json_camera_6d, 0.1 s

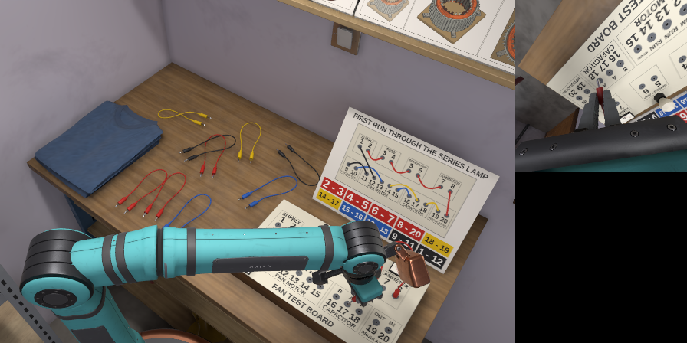R 227 278 1088, 15 60 78, -39 -69 60, 10. Camera 1153, -1 -66 -75
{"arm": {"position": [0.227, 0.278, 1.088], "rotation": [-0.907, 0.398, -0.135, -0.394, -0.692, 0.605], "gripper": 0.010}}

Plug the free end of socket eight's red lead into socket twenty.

{"arm": {"position": [0.241, 0.302, 1.071], "rotation": [-0.834, 0.551, -0.021, -0.459, -0.672, 0.582], "gripper": 0.000}}
